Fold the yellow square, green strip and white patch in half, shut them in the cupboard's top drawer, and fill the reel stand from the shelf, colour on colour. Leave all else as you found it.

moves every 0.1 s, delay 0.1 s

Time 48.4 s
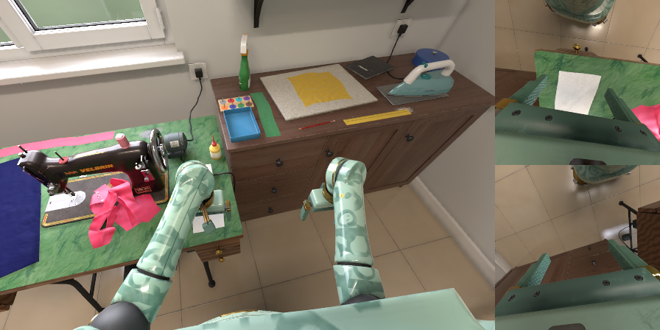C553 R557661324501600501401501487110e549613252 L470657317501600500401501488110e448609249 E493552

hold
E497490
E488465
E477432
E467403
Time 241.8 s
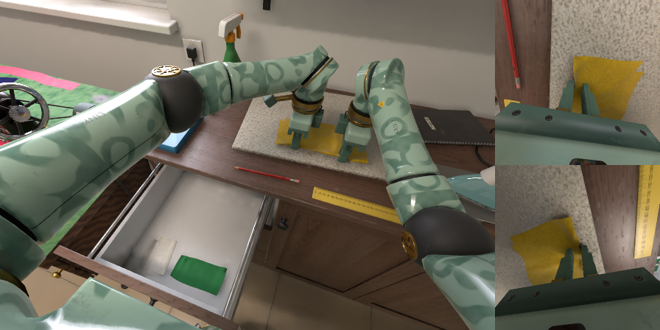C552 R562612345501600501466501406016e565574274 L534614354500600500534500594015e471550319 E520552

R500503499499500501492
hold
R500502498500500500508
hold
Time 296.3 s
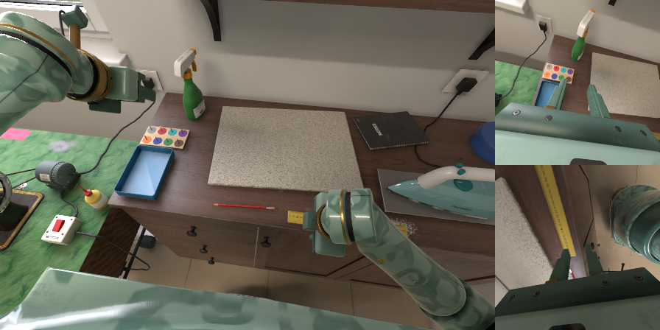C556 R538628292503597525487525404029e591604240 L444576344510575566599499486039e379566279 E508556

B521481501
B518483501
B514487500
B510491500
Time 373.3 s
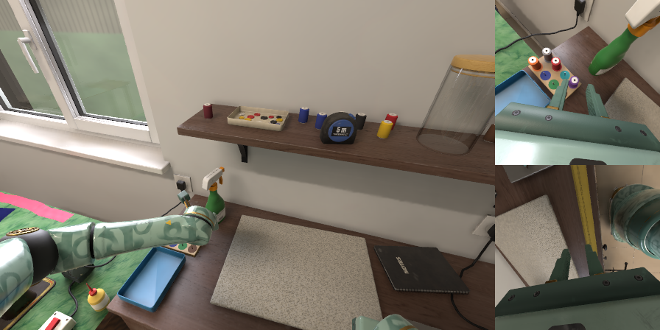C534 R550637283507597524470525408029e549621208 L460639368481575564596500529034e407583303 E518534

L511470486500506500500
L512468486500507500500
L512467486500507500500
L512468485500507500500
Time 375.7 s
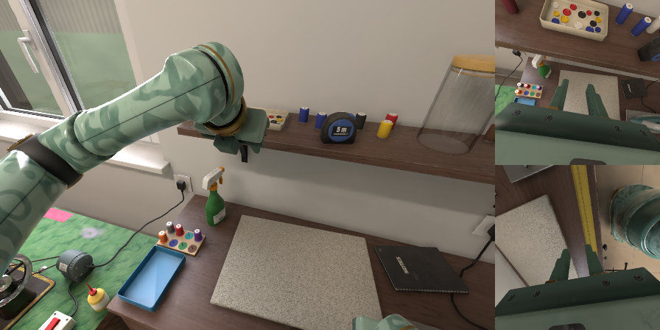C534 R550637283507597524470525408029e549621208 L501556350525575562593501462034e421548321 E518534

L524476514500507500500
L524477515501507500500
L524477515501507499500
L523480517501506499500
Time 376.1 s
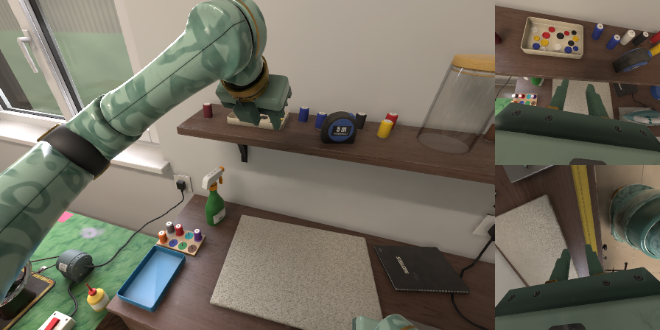C534 R550637283507597524470525408029e549621208 L511546356531575558588500453034e432544323 E518534

L522485520501504500500
L521492524501502500500
L520497528501501499503
L519500530501501499500
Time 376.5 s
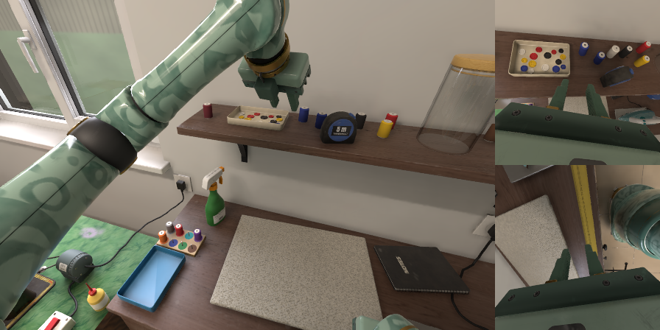C534 R550637283507597524470525408029e549621208 L521540365534575556585500448034e443542324 E518534

L518501531
L518503531
L517505530
L514508525
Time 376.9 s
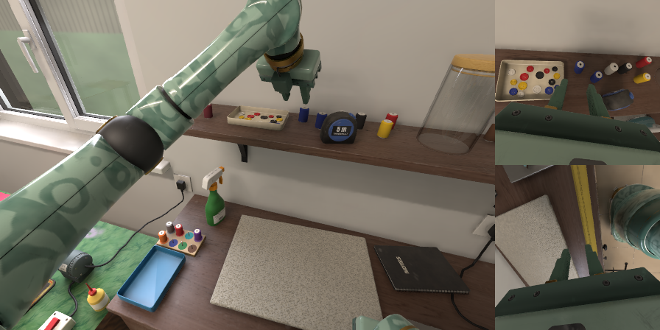C534 R550637283507597524470525408029e549621208 L530541378535575556585500447037e455541323 E518534

L511510520
L506510513
L503508507
L501505503
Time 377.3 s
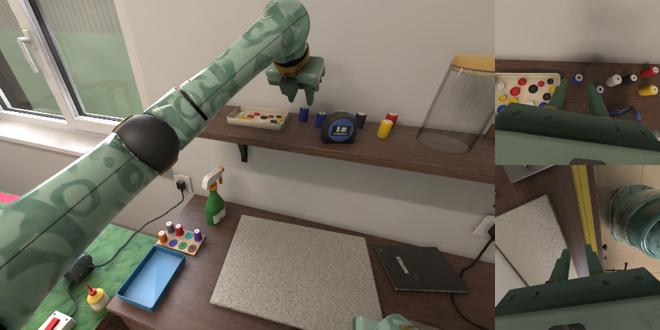C534 R550637283507597524470525408029e549621208 L534545386535575556585500447037e461540321 E518534

hold
hold
hold
L501503502
L503506504
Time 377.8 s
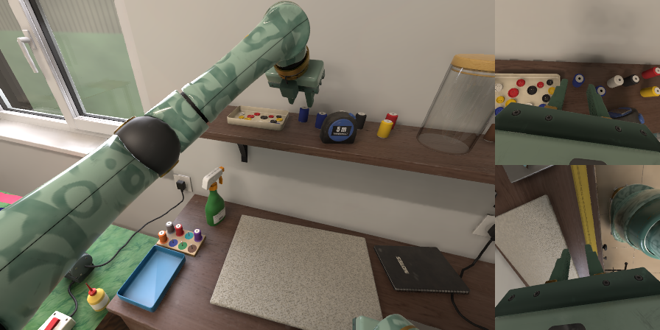C534 R550637283507597524470525408029e549621208 L534546386536574557585500447037e461541321 E518534

L505508506
L506510507501500500500
L505510507
L505510507
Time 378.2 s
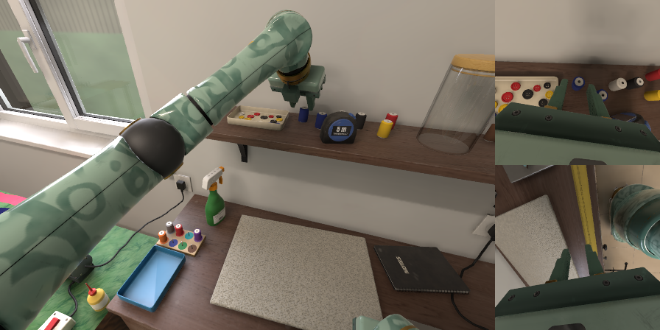C534 R550637283507597524470525408029e549621208 L536550389535574557585500447037e464542321 E518534

L505509506
L503507505
L502503502
hold
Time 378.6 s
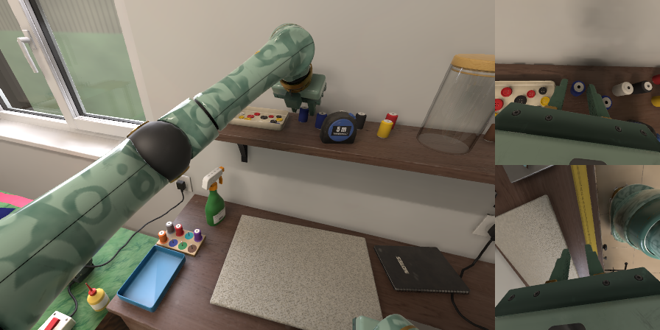C534 R550637283507597524470525408029e549621208 L538554392535574557585500447037e466542320 E518534

hold
L499500500500499501500
L499500500
hold
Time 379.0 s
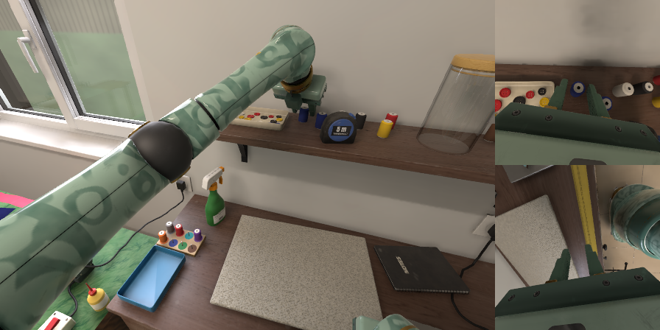C534 R550637283507597524470525408029e549621208 L539555392535574557585500448037e467542320 E518534

L500499499500500500493
hold
L500499500500500500493
hold
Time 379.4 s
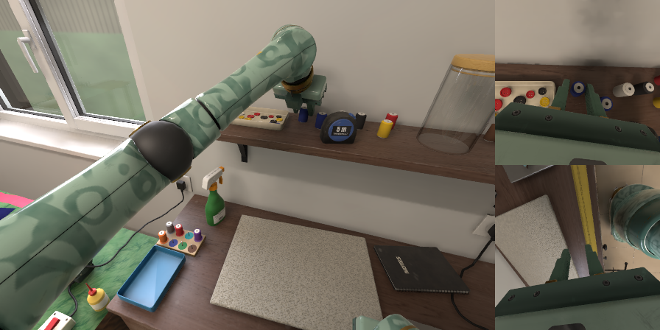C534 R550637283507597524470525408029e549621208 L539555392534574557585501448030e467542319 E518534

L500500499501500500493
hold
hold
hold
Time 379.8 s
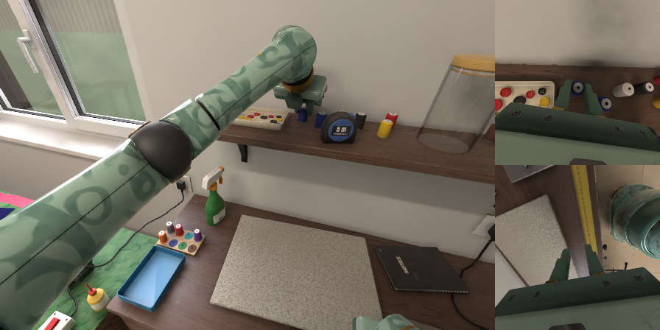C534 R550637283507597524470525408029e549621208 L539554392534574558585501448023e466542320 E518534

hold
L500496500
L500492500499500499500
L500485499
L499480498
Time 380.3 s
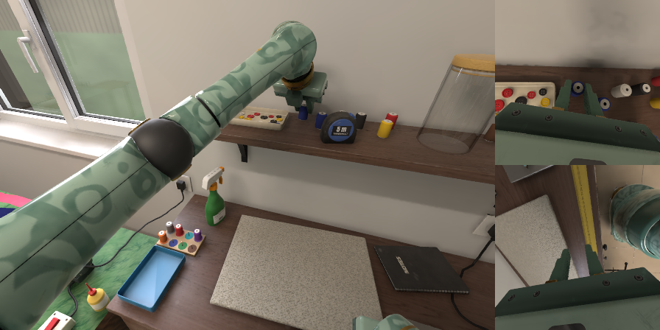C534 R550637283507597524470525408029e549621208 L539552392535574557585500448023e467541319 E518534

L497478495500501500500
L494481490
L490487484
L487494478
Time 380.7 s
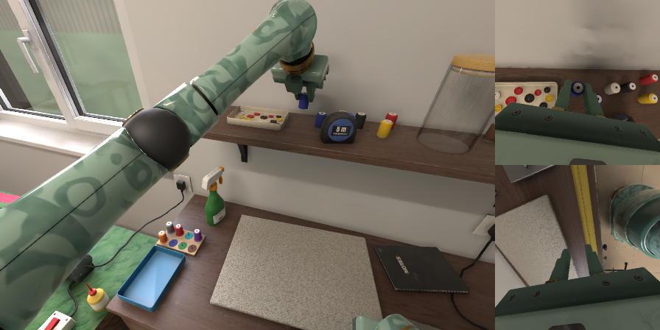C534 R550637283507597524470525408029e549621208 L537544389536574557585500447023e466537319 E518534

L485498475
L484499474499500500500
L484500473
L484500472
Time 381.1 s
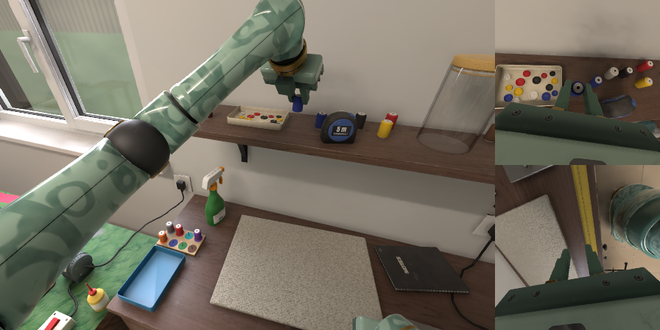C534 R550637283507597524470525408029e549621208 L530543378536573558585500447023e457543322 E518534

L483501473
L483502474499499500500
L481505476499498500500
L480507478499497500500
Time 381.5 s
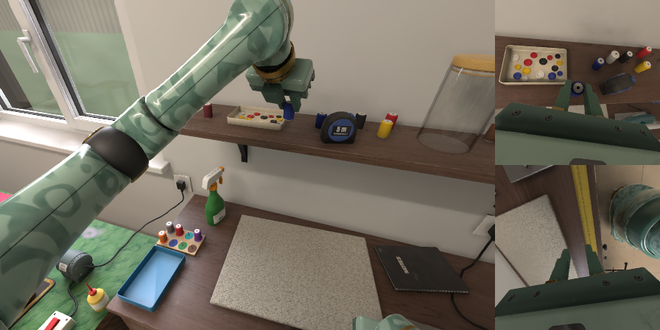C534 R550637283507597524470525408029e549621208 L523543367536573558585500448023e447546324 E518534

L479509479499496501500
L478510479499495501500
L478511480499495500500
L478511480499495500500
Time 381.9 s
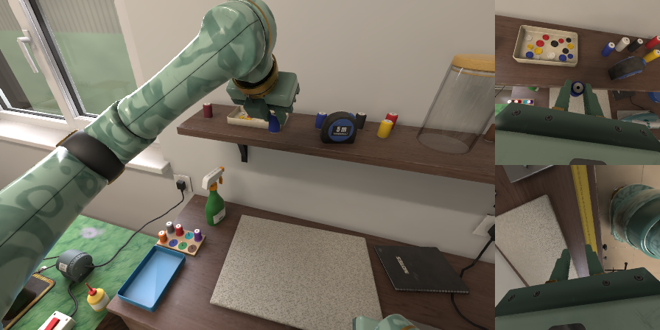C534 R550637283507597524470525408029e549621208 L513547358532573560589500453023e437547324 E518534

L479512481499495501500
L479513484498495501500
L479516489499495500500
L479520494499494500500e481511495
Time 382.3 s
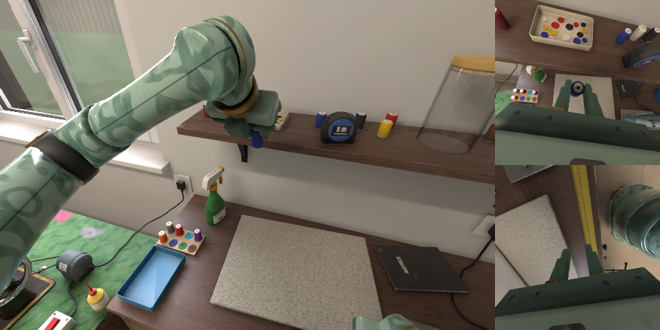C534 R550637283507597524470525408029e549621208 L504552351527574562592499460023e427547322 E518534

L479523498499494500500
L480524501500494500500
L480524501500493501500
L479524501500493501500
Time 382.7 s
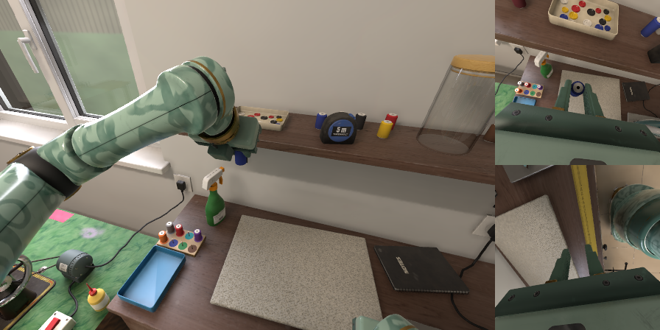C534 R550637283507597524470525408029e549621208 L495562350522574564595499469023e419553320 E518534

L480524501500493500500
L480524502500493500500
L480524502500493500500
L479524501500494500500
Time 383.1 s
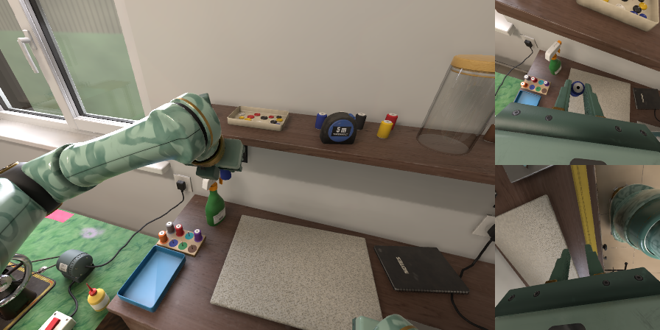C534 R550637283507597524470525408029e549621208 L486573351515574566598499479023e411558316 E518534

L479523501500494501500
L480524501500493501500e485515489
L480524501500493500500
L480524501500493500500
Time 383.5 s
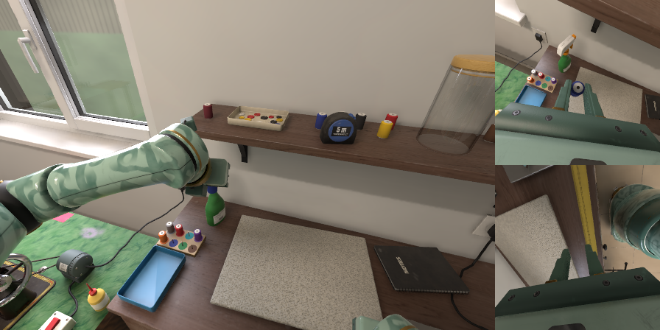C534 R550637283507597524470525408029e549621208 L477584352508574567599499489023e404563312 E518534

L480523501500494500500
L480523501500494501500
L479524501500494501500
L480524501500493500500
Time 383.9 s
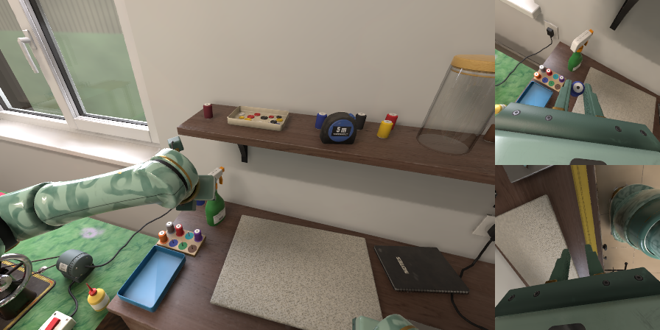C534 R550637283507597524470525408029e549621208 L469594353501574567600500498023e398567306 E518534

L480524502500493500500
L481524503500494500500
L482525505500495500500
L483525506500494500500
